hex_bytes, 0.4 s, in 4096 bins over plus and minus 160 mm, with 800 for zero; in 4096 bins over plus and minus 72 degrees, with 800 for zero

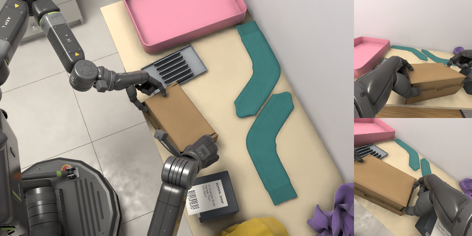R 54 1121 321, -14 97 20, 80 0 59, 41, tips 17 9 124, 15 85 125, 6 44 74, -10 40 66, -22 40 59. L -68 1110 468, 57 67 -48, -74 17 -65, 37, tips 15 -11 124, 15 -83 126, 7 -43 75, -10 -40 66, -21 -39 59. Base. Camera 1206, 0 94 35, 100 0 0

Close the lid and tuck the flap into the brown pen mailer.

7A875864D77E82380AC4A7E389F8008027657FA8008008008008008008008008007E88697DB72F7AA806A9E80A82F8048027CE7F8800800800800800800800800800800800800
